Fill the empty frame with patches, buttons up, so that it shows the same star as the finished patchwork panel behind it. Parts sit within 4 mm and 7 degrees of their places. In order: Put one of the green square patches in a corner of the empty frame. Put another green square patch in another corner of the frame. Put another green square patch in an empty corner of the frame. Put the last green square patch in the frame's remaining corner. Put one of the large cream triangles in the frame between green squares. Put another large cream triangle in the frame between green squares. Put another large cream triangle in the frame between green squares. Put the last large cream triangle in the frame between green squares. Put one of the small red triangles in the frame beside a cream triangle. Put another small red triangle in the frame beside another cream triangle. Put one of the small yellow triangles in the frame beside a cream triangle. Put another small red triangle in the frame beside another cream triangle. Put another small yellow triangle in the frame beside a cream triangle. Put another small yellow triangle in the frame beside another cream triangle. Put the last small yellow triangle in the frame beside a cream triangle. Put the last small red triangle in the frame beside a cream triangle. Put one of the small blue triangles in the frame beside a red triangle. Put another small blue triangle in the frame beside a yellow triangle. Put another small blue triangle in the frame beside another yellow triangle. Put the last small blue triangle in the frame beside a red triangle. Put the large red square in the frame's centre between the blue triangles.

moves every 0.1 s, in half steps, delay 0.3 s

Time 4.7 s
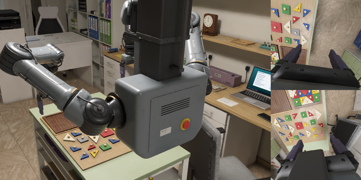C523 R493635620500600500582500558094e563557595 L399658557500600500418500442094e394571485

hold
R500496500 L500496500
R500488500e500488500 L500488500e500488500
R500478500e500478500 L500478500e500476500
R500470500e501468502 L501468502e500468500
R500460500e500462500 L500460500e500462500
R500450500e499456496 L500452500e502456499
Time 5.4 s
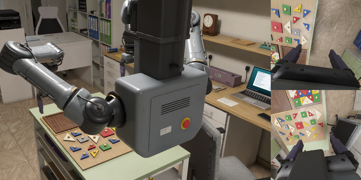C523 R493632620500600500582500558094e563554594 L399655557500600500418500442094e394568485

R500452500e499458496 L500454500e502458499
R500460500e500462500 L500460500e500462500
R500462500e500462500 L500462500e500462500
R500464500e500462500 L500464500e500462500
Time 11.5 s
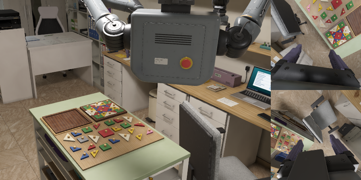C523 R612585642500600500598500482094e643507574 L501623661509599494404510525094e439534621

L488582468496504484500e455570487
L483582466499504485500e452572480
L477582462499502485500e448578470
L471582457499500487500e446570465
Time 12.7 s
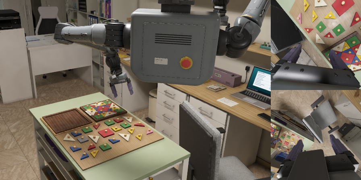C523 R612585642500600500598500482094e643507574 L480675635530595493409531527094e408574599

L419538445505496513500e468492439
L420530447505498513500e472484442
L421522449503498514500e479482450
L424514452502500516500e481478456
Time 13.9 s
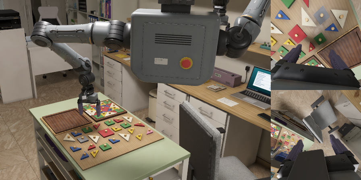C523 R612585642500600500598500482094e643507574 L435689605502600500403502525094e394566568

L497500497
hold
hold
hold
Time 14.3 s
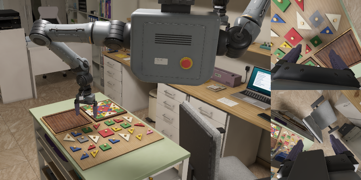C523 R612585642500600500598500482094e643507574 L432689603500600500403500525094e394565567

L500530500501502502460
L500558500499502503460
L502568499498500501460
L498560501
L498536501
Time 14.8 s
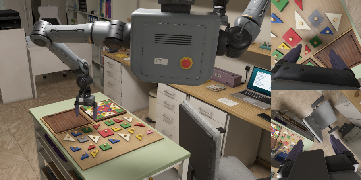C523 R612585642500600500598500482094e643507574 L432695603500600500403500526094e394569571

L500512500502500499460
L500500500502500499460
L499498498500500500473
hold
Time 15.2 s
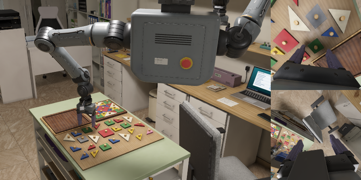C523 R612585642500600500598500482094e643507574 L432704603500600500403500526057e396574574

hold
hold
L500524500
L500544500500500500470
L502534499
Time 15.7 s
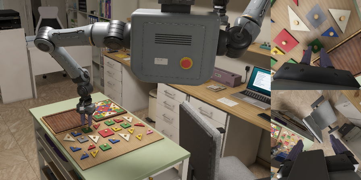C523 R612585642500600500598500482094e643507574 L432703603500600500403500526030e396574574

L500514500
hold
hold
L500488500
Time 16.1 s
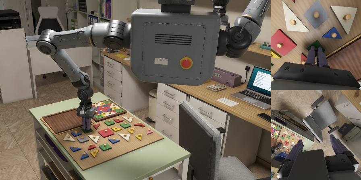C523 R612585642500600500598500482094e643507574 L432709603500600500403500526012e397578576

L496468500
L471458502
L444462504500498500500
L419476505
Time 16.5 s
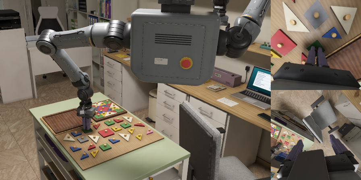C523 R612585642500600500598500482094e643507574 L432707603500600500403500526011e396576575

L400492506500496500500
L393498506
L395500506500498500500
L412502504500498500500
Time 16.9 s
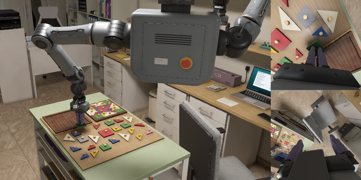C523 R612585642500600500598500482094e643507574 L417701604500600500403500524011e394568569

L432508502501498502500
L462520502501498502500
L487528501
L498520501
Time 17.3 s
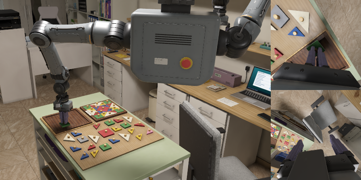C523 R612585642500600500598500482094e643507574 L396701605500600500403500522011e394567567

hold
L500500500
hold
L502502499
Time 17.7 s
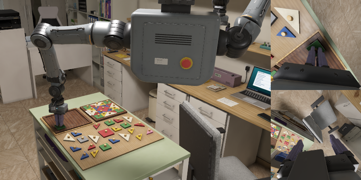C523 R612585642500600500598500482094e643507574 L393705605499600500402499522011e394569569

L502508499
L501514497
L501512497
L499506496
L499504498
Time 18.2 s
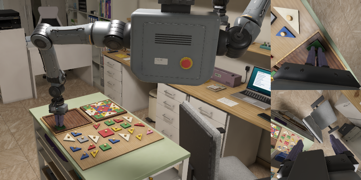C523 R612585642500600500598500482094e643507574 L393707605499600500402499522011e394571570

L499506498
hold
hold
L497504497
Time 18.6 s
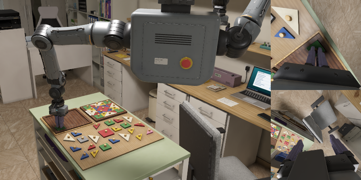C523 R612585642500600500598500482094e643507574 L393708605500600500402500522011e395571570

L497502497
L497504497
L499506496
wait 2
L499506496500500500510
L499506496500500500507
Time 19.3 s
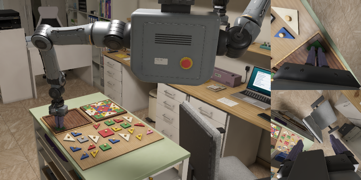C523 R612585642500600500598500482094e643507574 L393708605500600500402500522011e395571570

hold
hold
L501502502
hold
L500488500
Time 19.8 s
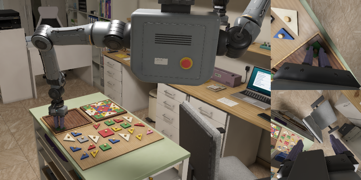C523 R612585642500600500598500482094e643507574 L393709604500600500402500522021e395571570

L500470500
L511462494
L531468480
L553480465500500500512
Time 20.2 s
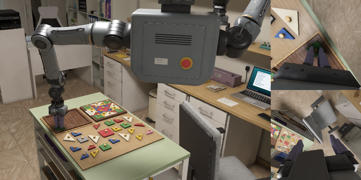C523 R612585642500600500598500482094e643507574 L393705604500600500402500522018e394569569

L571492456500502500500
L582500450
L586502446
L588500443500502500500
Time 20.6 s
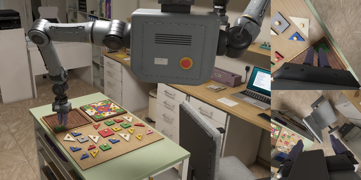C523 R612585642500600500598500482094e643507574 L404700598499600500402499522021e393564565

L590500444
L588502445499502498500
L588502443
L588500443500502500500
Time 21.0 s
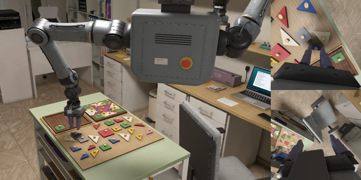C523 R612585642500600500598500482094e643507574 L423701585499600500403499523030e393564565

L590500444
L586500446
L583500447500502500500e512548525
L574506453
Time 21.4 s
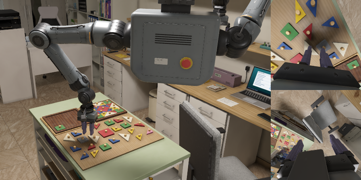C523 R612585642500600500598500482094e643507574 L443701573499600500403499524030e394571568

L562516466500502500500
L539518472
L515510488
L502502499
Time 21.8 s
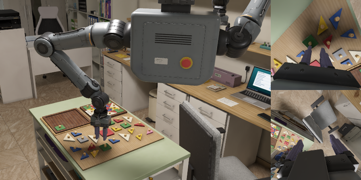C523 R612585642500600500598500482094e643507574 L460702562499600500403499526030e398583573

hold
hold
L500524500
L500544500500500500470
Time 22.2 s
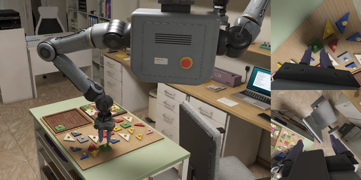C523 R612585642500600500598500482094e643507574 L462703561499600500403499526030e399586574

L502534499
L500512500
L498502501
hold
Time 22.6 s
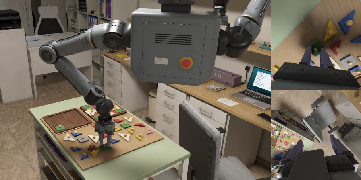C523 R612585642500600500598500482094e643507574 L462710561499600500403499526025e401590576

hold
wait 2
L500480500
L497460503
L479458517
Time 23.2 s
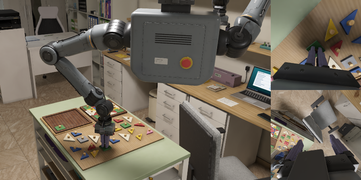C523 R612585642500600500598500482094e643507574 L462710561499600500403499526011e401590576

L463464531
L443478547
L430494559
L423500563
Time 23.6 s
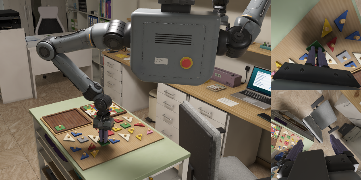C523 R612585642500600500598500482094e643507574 L457702564499600500403499526011e397581572

L420500565
L420500567
L420500567
L420500567
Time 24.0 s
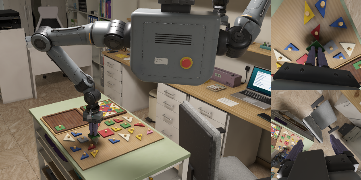C523 R612585642500600500598500482094e643507574 L441701578499600500403499526011e394570568

L418500565
L420500567
L420498567
L420500567
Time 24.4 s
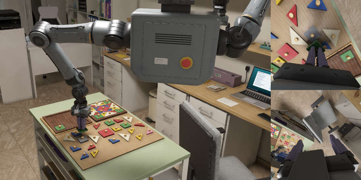C523 R612585642500600500598500482094e643507574 L423701593499600500403500526011e394566567

L420500567
L420500567
L420500565
L420500567
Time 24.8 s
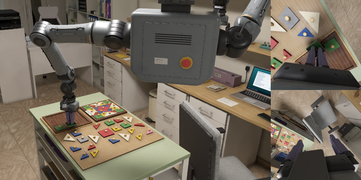C523 R612585642500600500598500482094e643507574 L405701608500600500403500526011e394568569

L420498567
L423498563
L426500560e521534545
L438504551e525532548
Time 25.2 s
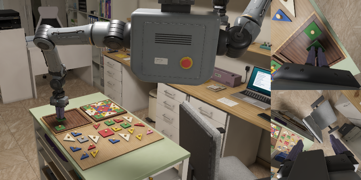C523 R612585642500600500598500482094e643507574 L387700623500600500403500526011e396574575

L453506539
L471520520
L488530507
L498522501
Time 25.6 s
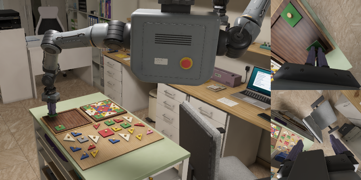C523 R612585642500600500598500482094e643507574 L373701634500600500403500526011e401581585

hold
hold
hold
L500510500
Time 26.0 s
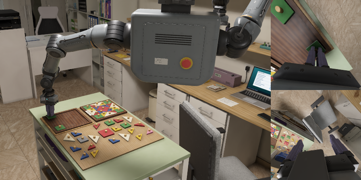C523 R612585642500600500598500482094e643507574 L372705635499600500403499526011e404585588

L498516501
L498514501500502500500
L494508500
L496506500
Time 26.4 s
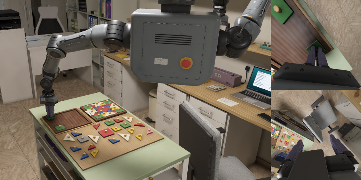C523 R612585642500600500598500482094e643507574 L372707635499600500403499526011e405587589

L500506500
hold
hold
L500502500500500500510
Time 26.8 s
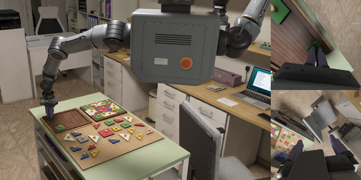C523 R612585642500600500598500482094e643507574 L371709635499600500404499527011e406589590

L500502500500500500507
hold
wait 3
L500488500
L500470500
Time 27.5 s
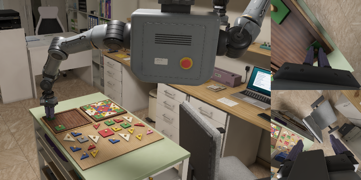C523 R612585642500600500598500482094e643507574 L371709635499600500404499527018e406589590

L512460498500502500500
L535464495500506500500
L562478494499510498512
L583492492499510498500
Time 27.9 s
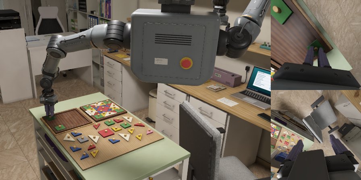C523 R612585642500600500598500482094e643507574 L372703635499600500404499527018e403584587

L595500490500510500500
L600502488500510500500
L603500489500510500500
L603500489499510498500
